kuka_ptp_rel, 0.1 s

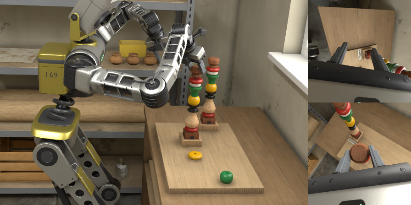R joints 87 27 -58 102 -100 86 20, 484 -14 348, 38 47 -80, 78 -62 0, 46. L joints 128 63 -104 134 -93 97 -32, 376 265 298, 41 24 -88, 91 -21 37, 60. Torso joints 366. Base. Camera 311 -1813 921, 1 93 -37, 100 1 5

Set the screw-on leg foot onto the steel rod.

R: PTP_REL {A1 -0.23, A2 0.09, A3 -0.10, A4 0.20, A5 -0.17, A6 -0.17, A7 0.04}
R: GRIP(36.3)
